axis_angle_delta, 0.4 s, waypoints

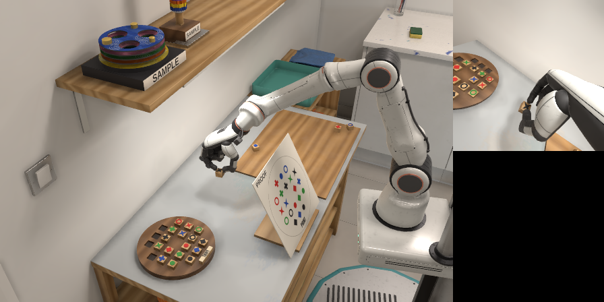R 687 -56 929, -5 7 -100, 98 -19 -6, 9, tips 24 43 155, 25 84 157, 9 62 97, -14 59 86, -31 56 78. Base. Camera 368 1173 1971, 18 -78 -60, -98 -22 -2

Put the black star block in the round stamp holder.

position: 7.3 12.6 -3.9; rotation: 0.51 -0.01 -0.86 3.3; gripper: 0.5; thumb: 0.0 0.3 -0.1; index: 0.0 -0.3 -0.1; middle: 0.0 0.0 0.1; ring: 0.0 0.0 0.0; little: 0.1 0.0 0.0
base: 0.0 0.0 0.0
